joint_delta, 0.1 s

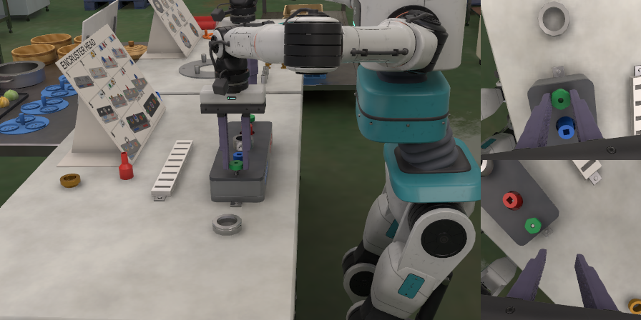R joints 94 38 -82 110 -84 99 -150, 415 -143 143, 0 -1 -100, 67 -74 1, 47. L joints 109 52 -112 117 97 -79 151, 403 225 84, 0 0 -100, 100 0 0, 30. Torso joints 362. Base. Camera 249 1441 633, 11 -91 -41, -99 -10 -4

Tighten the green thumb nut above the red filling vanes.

R485426496494485483471500 L500500500500500500500490 B500500500
